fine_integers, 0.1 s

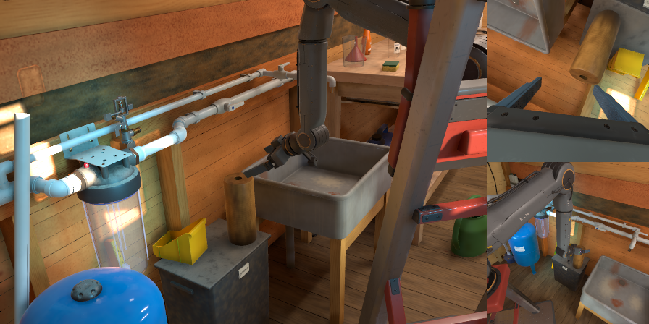R 571 390 754, 70 50 -52, -69 66 -29, 128. Camera -871 644 1372, 91 -13 -39, -16 -98 -6
57148,39016,75448,-9819,18753,1622,12790

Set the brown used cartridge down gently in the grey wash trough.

55362,39609,73102,-8883,20065,2757,12790
